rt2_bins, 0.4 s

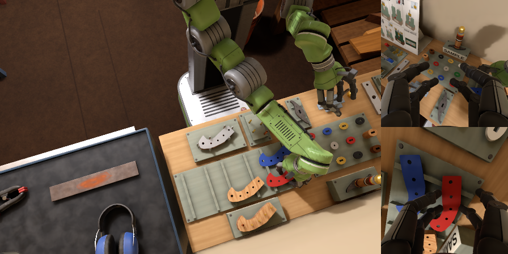R 602 9 22, 0 0 -100, 91 42 0, 66, tips 18 -12 147, 18 69 147, -18 37 147, -18 -11 147. L 460 181 230, 68 36 -64, 47 -88 0, 60, tips 18 38 147, 18 -38 147, -18 -20 147, -18 20 147. Base. Camera 637 -368 1082, -28 8 -96, 30 95 -1

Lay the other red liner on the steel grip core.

0 99 101 159 128 128 128 127 127 129 127 128 128 128 128 130 127 128 128 128 128 128 128 128 128 128 135 128 128 128 128 128 128 128 128 128 128 128 128 128 128 128
